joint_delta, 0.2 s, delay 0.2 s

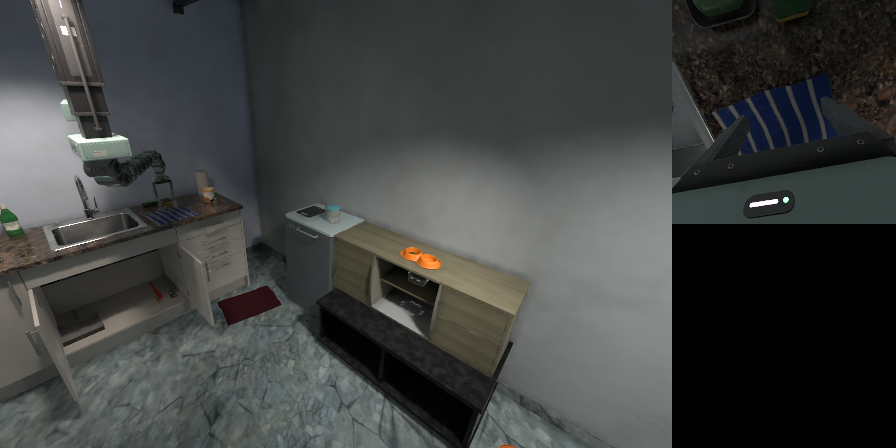R joints 39 31 -1 1 0 -32 -37, 662 -427 1053, 0 0 -100, 0 -100 0, 110. Torso joints 379. Base. Camera -1903 294 1848, 61 -68 -41, -73 -68 3

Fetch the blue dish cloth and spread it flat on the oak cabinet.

R501500500500500500499500 B443450500
